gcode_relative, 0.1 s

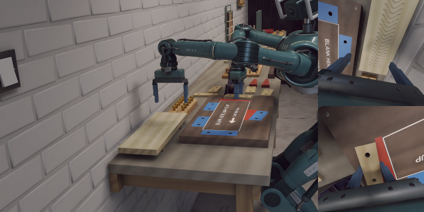R 328 6 46, -1 0 -100, 19 98 0, 49. L 546 407 126, 0 -1 -100, 100 0 0, 110. Base. Camera 103 1863 523, 31 -91 -27, -95 -30 -6

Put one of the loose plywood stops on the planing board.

T1 G91 G1 X0.0 Y0.0 Z0.0 A0.0 B0.0 C0.0 S69.1
